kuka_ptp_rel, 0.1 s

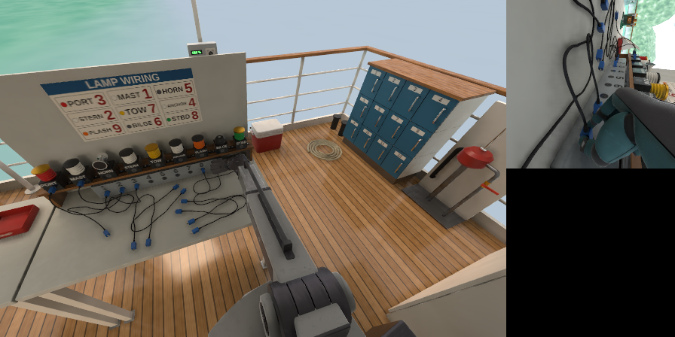R joints 11 75 188 63 -50 -149, 835 -17 44, 78 -4 -62, 4 100 0, 0, tips 16 37 122, 15 65 123, 7 33 70, -8 28 65, -17 31 56. Torso joints 673. Base. Camera 27 135 836, 64 -31 -71, -44 -90 0

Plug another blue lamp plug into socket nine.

PTP_REL {A1 0.04, A2 0.34, A3 -9.3, A4 -0.30, A5 0.25, A6 0.64}
GRIP(0.3)
SET_index({index_x 0.2, index_y 1.6, index_z 0.1})
SET_ring({ring_x 1.2, ring_y 0.4, ring_z 0.1})
